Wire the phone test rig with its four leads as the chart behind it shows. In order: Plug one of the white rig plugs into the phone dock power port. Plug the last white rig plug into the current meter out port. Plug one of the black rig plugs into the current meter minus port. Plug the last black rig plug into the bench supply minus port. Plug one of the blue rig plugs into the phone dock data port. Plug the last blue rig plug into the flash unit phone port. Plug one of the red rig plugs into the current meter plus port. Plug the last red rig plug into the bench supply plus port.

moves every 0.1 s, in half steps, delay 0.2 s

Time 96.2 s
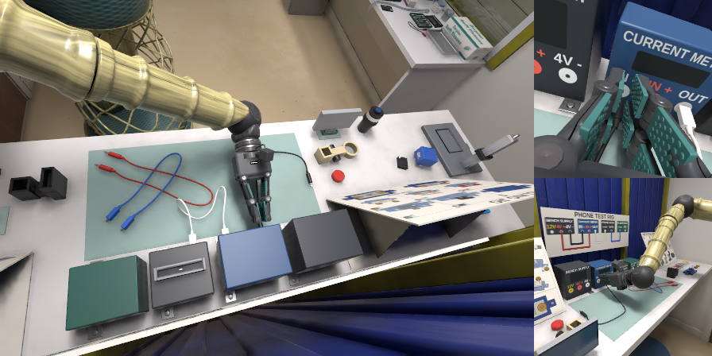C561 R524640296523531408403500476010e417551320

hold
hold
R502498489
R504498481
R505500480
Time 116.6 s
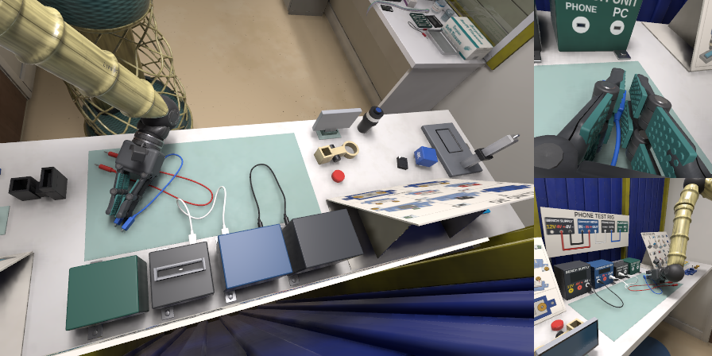C561 R447648298473537411404500529009e406522325

hold
hold
hold
hold
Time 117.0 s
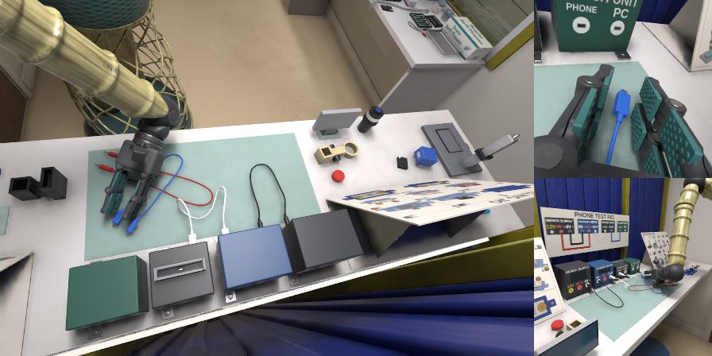C561 R447648298473537411404500529031e406522325

hold
R498498499506506497500
R497492498515510495500
R496488500521514492500
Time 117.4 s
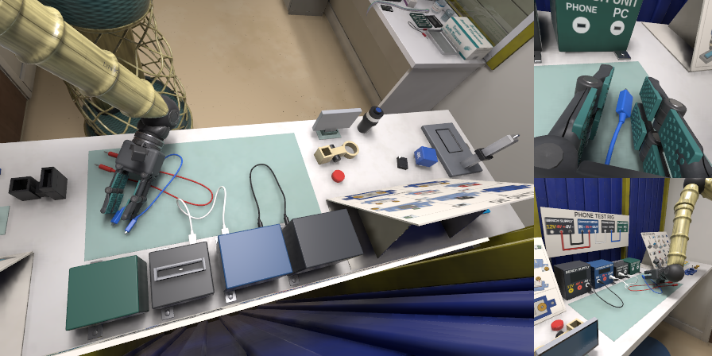C561 R447648298473538412404500530031e406522325

R496484500524516491500e437486484
R496482500525518489500e431490483
R496482500525518489500e435490485
R494478503518514492500e449488491
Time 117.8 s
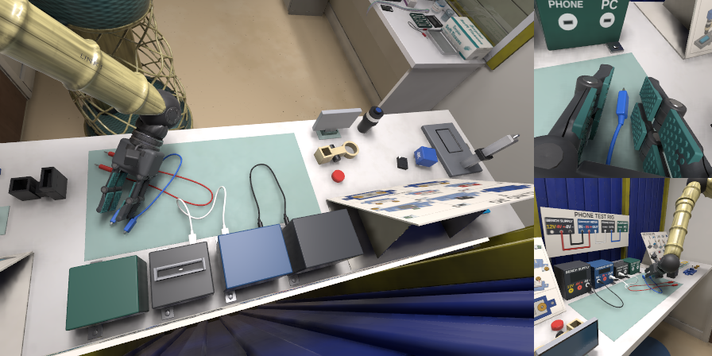C561 R445645298466553422408500540031e396519322

R493478508512508495500e463488497
R496486507
hold
hold
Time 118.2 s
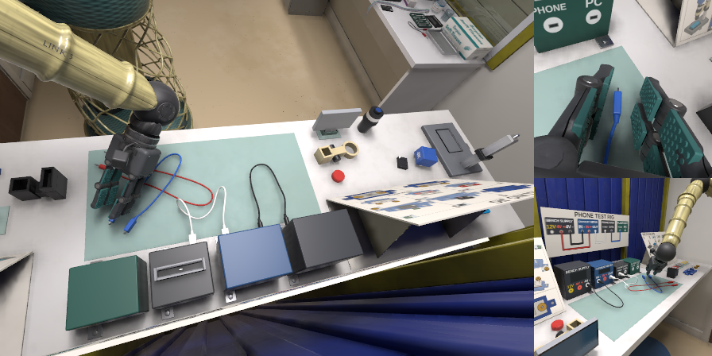C561 R444641299463564433412500548031e385517320

hold
R508502498496496511487
R516504493492490525500
R520508493492486530500e575508518
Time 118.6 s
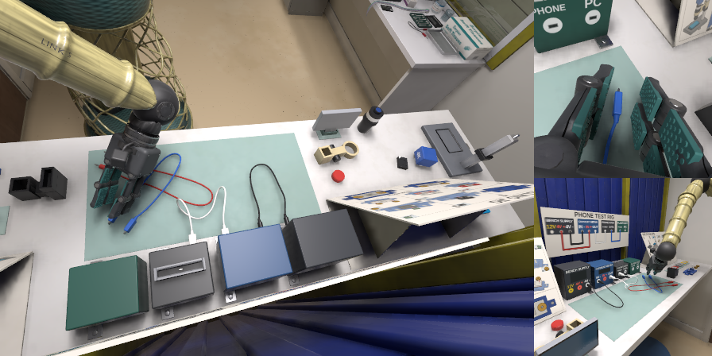C561 R444641298463564433412499548031e384517320

R520506493492486530500e572512519
R517506494490488529500e573512522
R518506492489488531500e572512524
R520506493491486532500e569514524
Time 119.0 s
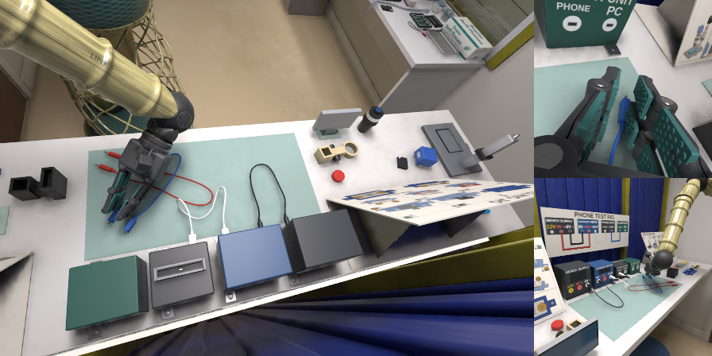C561 R448642297457550425410482540018e399518324

R519508495493486528500e561516522
R513514494495492516500
R505520496
R491514499
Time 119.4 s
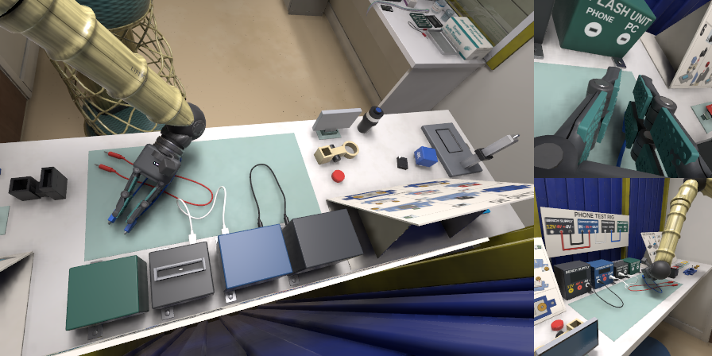C561 R452644296455536418412465533016e414521329

R478510506500500500500
R473506507500502500500
R474502508500506500500e486500492
R472508509501510498500e485508486
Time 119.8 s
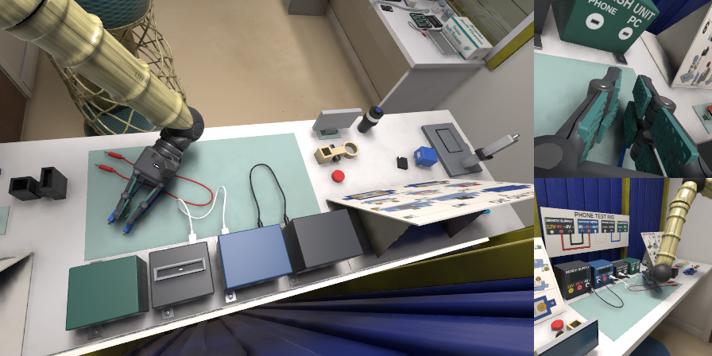C561 R451646296455535418413464533016e416523330

R474506505501512498500e487506490
R477502507500514500500e492504493
R477500507500514500500e492506493
R484502504500512500500e494506494
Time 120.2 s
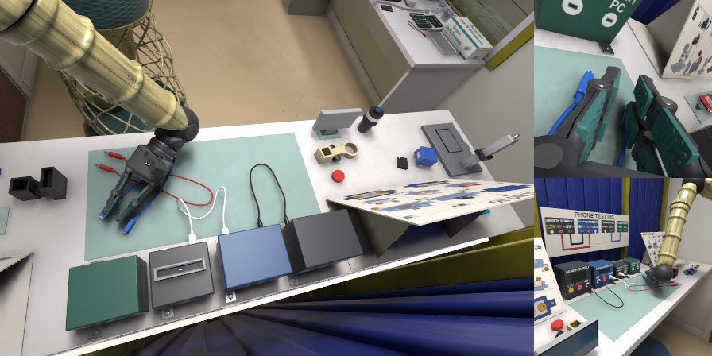C561 R445646298450535421415465539018e414523328

R489502503498512496500
R491504504492510486500
R491506504488510477500
R491508504486508473500e482506487
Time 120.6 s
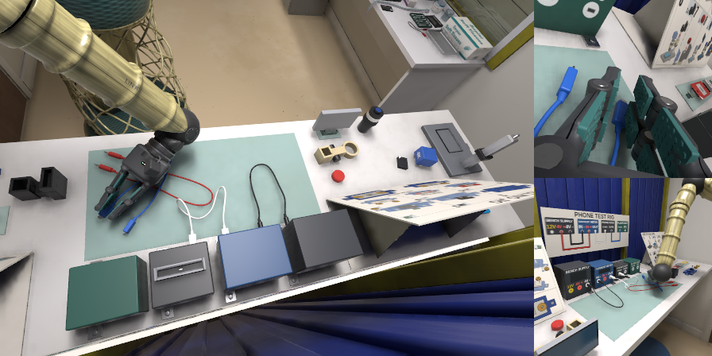C561 R442646299443535425418468547018e413524327

R493512505484506472500e482508487
R493516505486502473500e485508489
R493520505489500475500
R495522504496500484500
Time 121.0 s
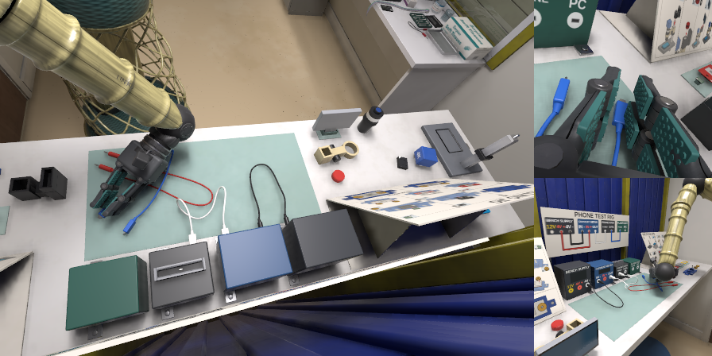C561 R440646299447536423416490554018e410524325

hold
hold
hold
R500510500502500497500
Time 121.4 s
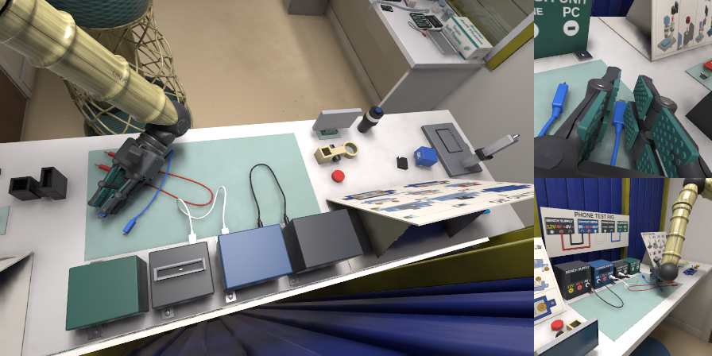C561 R440645300450535421416500554017e409524325

R499498502501500498500
R496494502505500496500
R495490501506500494500
R496492502503500495500
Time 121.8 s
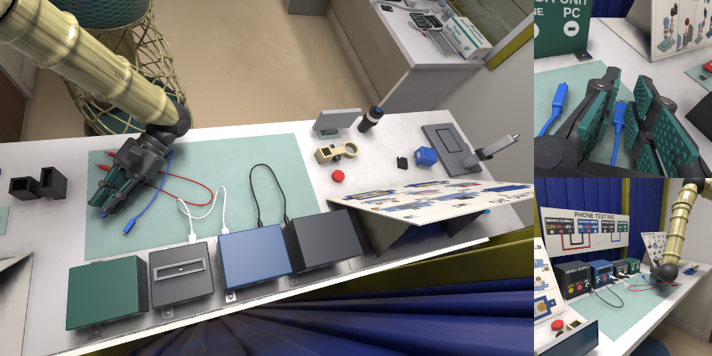C561 R440645300449534421416499553017e410523326

Re489498496
hold
hold
hold
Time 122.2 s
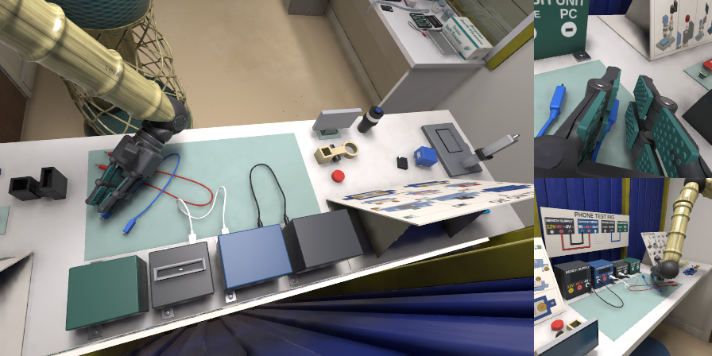C561 R439644300450537422416500554018e406521325

hold
R500500500
R503498499500500500513
R517486498
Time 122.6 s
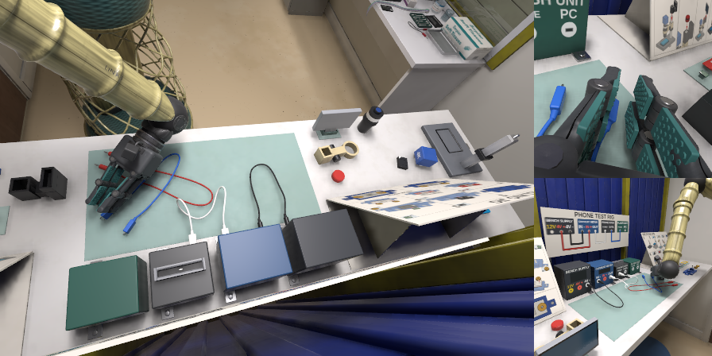C561 R439644300450537422416500554018e406521325

R529478498
R522484499
hold
R498500499
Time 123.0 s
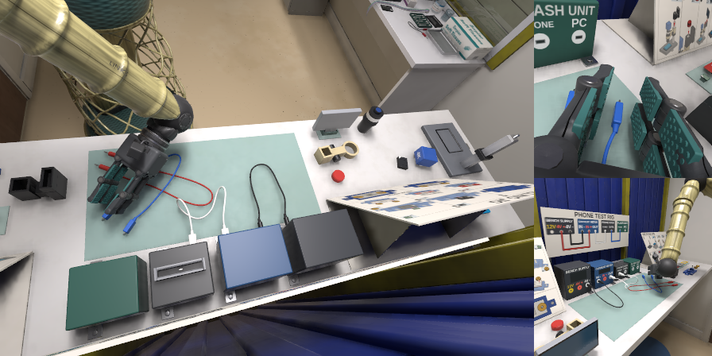C561 R443641300451537422415500553031e407520326

hold
hold
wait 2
R507504495507498511486e505508499
R513506489514498524500e516512500
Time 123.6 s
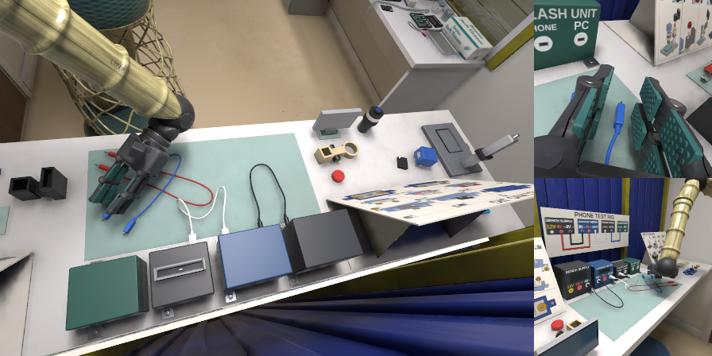C561 R443641300450537422416500554031e407519327

R517508487516498528500e525512505
R517508487516498528500e526512506
R517508487516498528500e525514505
R516508488515498525500e523514504
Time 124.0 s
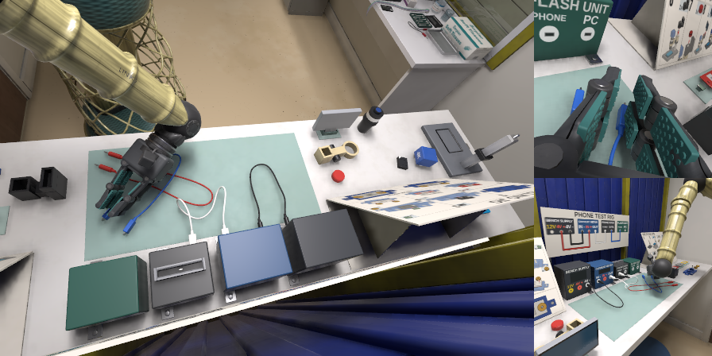C561 R445642298446537424416484552017e410521327

R511512493510498515500
R504514498
R496510502
R489502507
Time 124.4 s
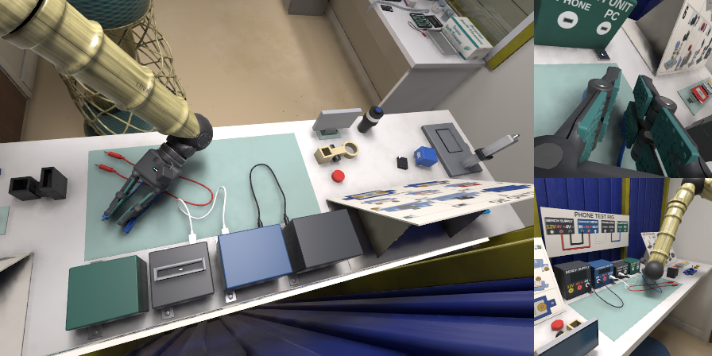C561 R449644295441535428420464548017e415525328

R484500512500502500500
R479502513500504500500
R478506515500508500500e489506491
R479506513500512500500e489506491
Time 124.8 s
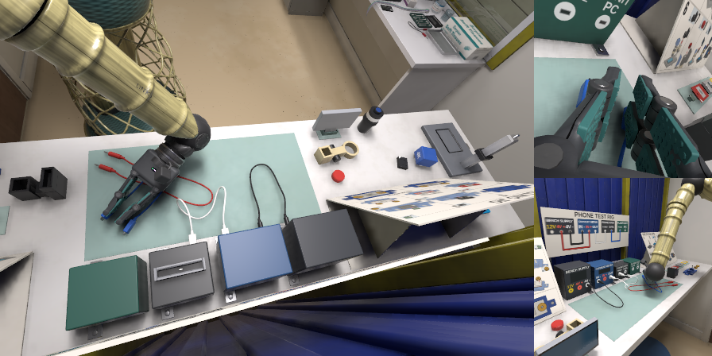C561 R447645296440535428420464548017e415525328

R477502512500514500500e498500499
R480500511500514500500e508492507
R488500509499512497500e512490512
R493500505496512495500e514490513
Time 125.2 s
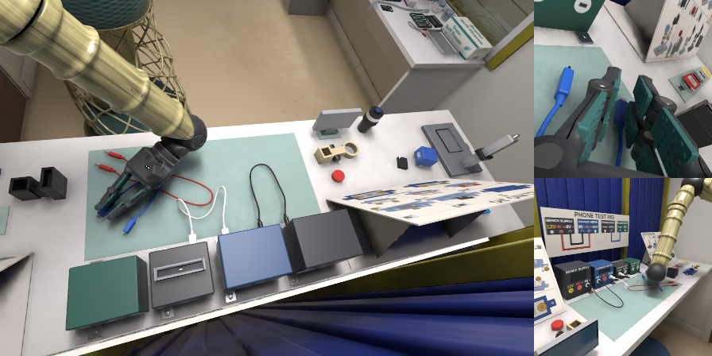C561 R442646299435535432424464554017e414525327

R493502505491510488500
R493504505484510479500
R493506505479508476500
R493506505479506476500e492496498
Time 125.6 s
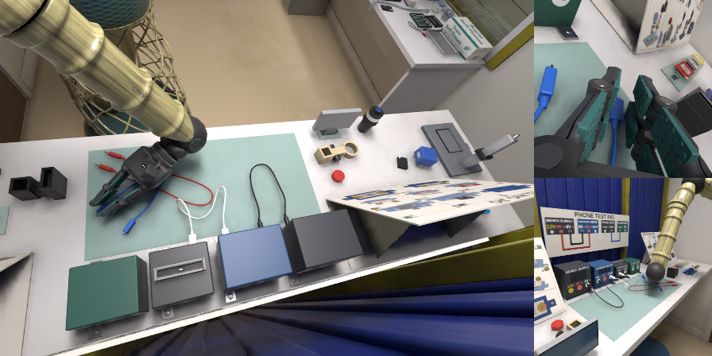C561 R439646300431536437427470562017e416523329

R495506504481502477500e491500495
R495506504483502481500
R496506502490500489500
R499504502498500496500
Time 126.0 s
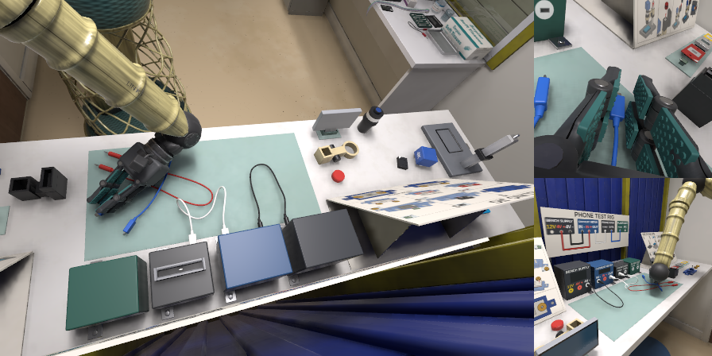C561 R438647302435537433427493567017e415522329

hold
hold
R500504500500500500492
R500504500500500500492
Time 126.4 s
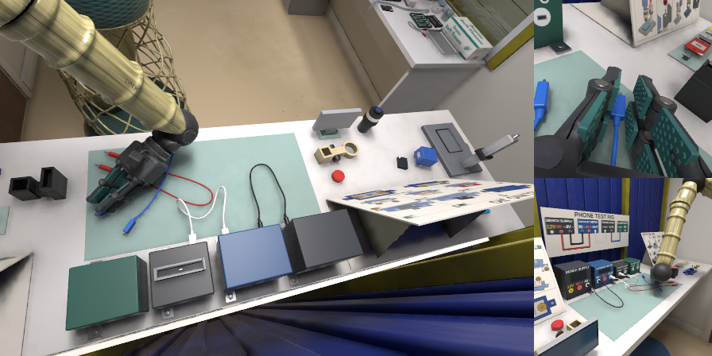C561 R438648302437537432427500568017e415522329

R500504500501500498492
R500504500501500498492
R500504500502500501492
R500504500502500501493
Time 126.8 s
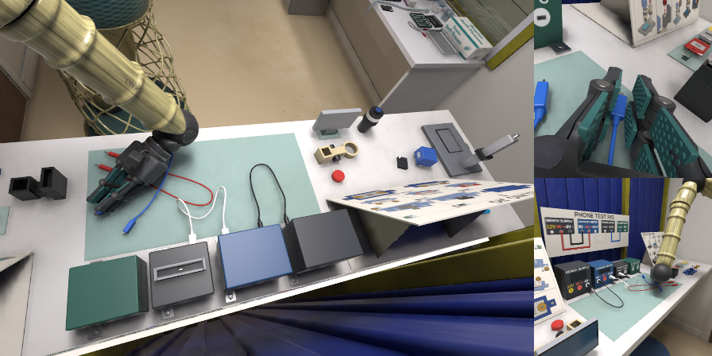C561 R438648302437537432427500568015e415522329

hold
hold
hold
hold
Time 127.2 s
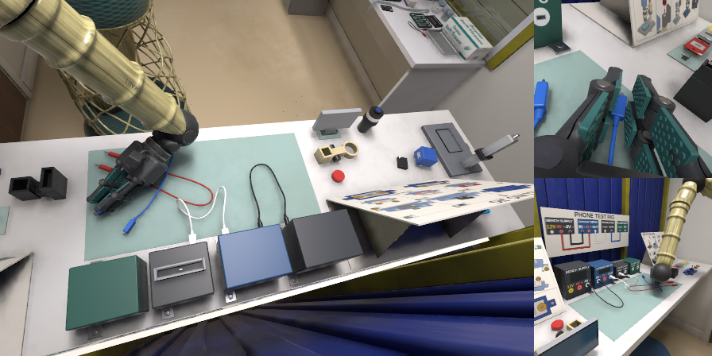C561 R438648302437537432427500568015e415522329

R502480497502496497500
R503458495505492496500e461460503
R501448494512486491500e437452498
R500454493517478487500e417446495
R502458489519472488500e410446496
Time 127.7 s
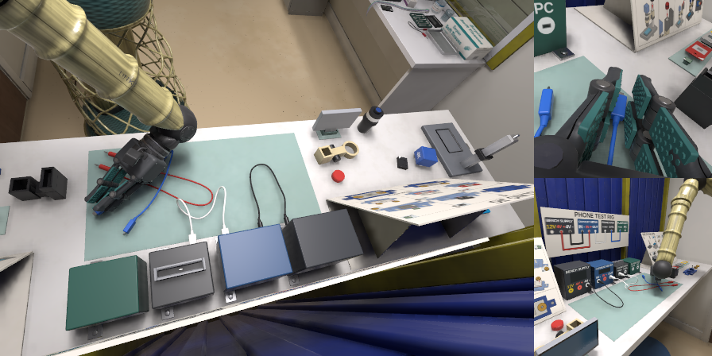C561 R438643301439539431425500566015e411518329

R504460489518470490500e409454498
R511460485518470490500
R516462481517470491500
R523468476512468495500
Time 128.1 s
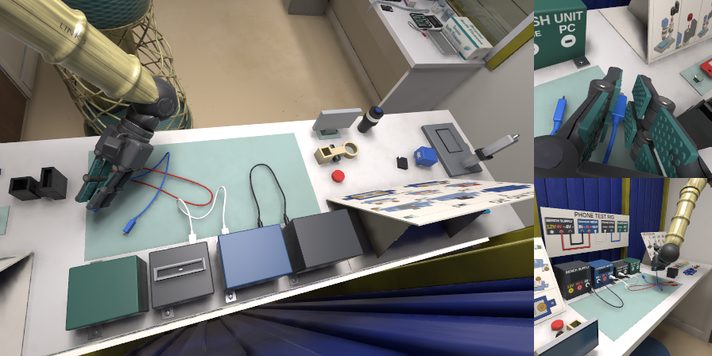C561 R438634299457554427414499550015e392506329

R529474471506466497500e447486499
R535484467500464500500e464496495
R535494467495464501500e483502497
R535506472488466500500e500506496
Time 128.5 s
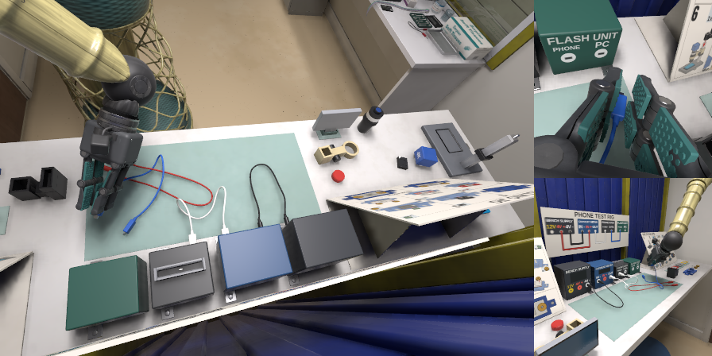C561 R443627294477562425404499528015e377501329

R533510475484468500500e508512493
R527518478479470500500
R520526482478470499500
R513532489476470498500
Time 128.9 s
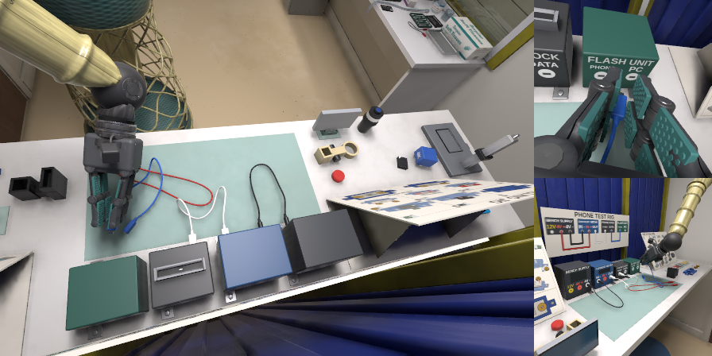C561 R451627287497556417400499503015e376502328

R507536495477474496500
R503540495484482495500e517544475
R503540495490488497500e513540478
R500526496e510526487
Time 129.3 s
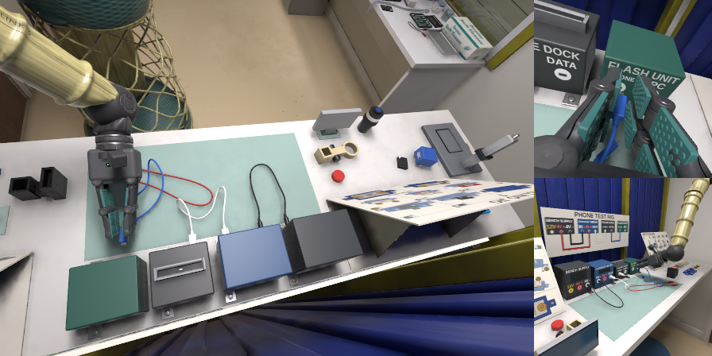C561 R454634284516542410402499482015e381508325

Re503510495
hold
hold
R503500502
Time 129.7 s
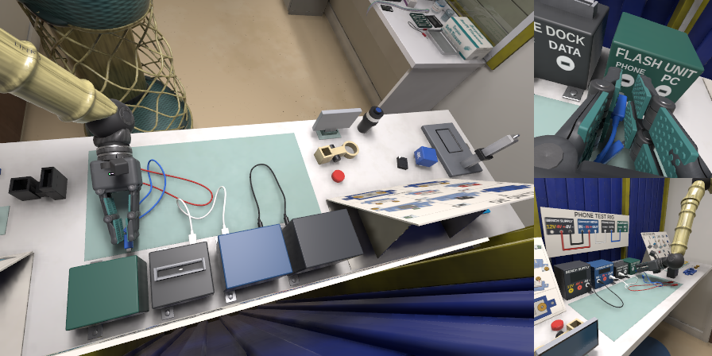C561 R454639283521538410403499477015e383514322

R522500506
R542498511
R562498517499500502500e551504511
R570498520e555506513
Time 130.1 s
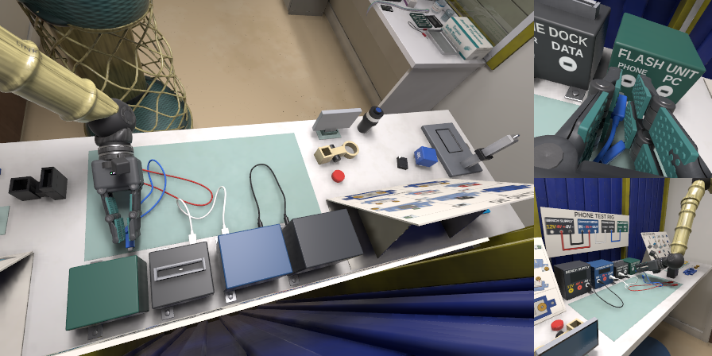C561 R456639283521538410403499477015e385514322

R563496516e549506512
R549498512e536504510
R525498508
hold
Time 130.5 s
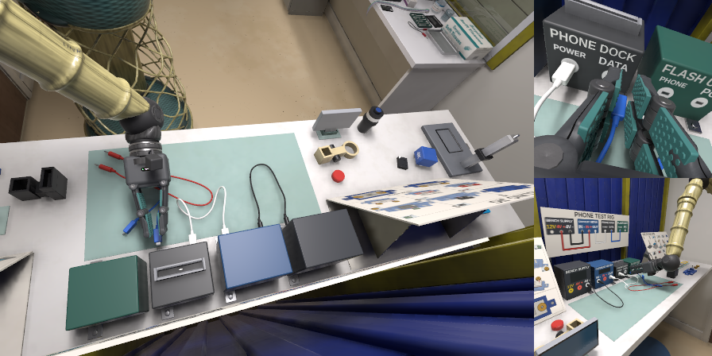C561 R469639286520538410403498477015e396515325

R500498500
hold
R501500498
R501498491
